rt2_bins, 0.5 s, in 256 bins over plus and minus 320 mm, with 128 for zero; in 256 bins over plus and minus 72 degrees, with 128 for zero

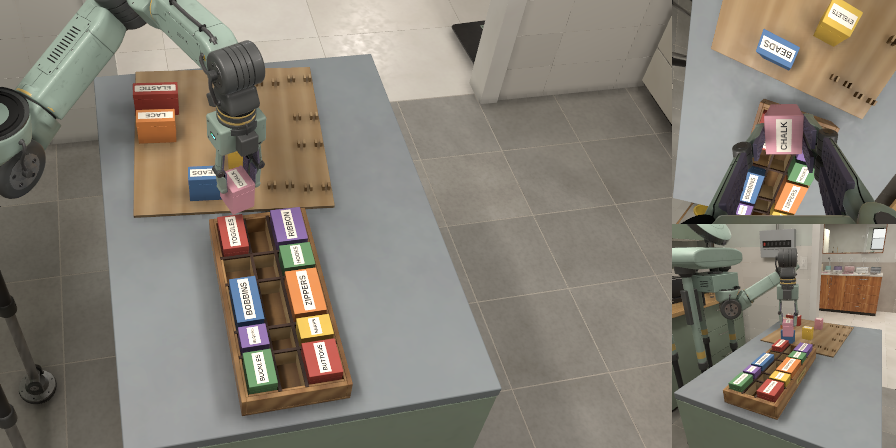R 617 -115 1033, 0 1 -100, 95 32 0, 43. Base. Camera 462 -1129 2136, 21 61 -76, 97 -23 8

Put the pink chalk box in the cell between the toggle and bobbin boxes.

0 123 87 119 128 128 99 180 128 128 128
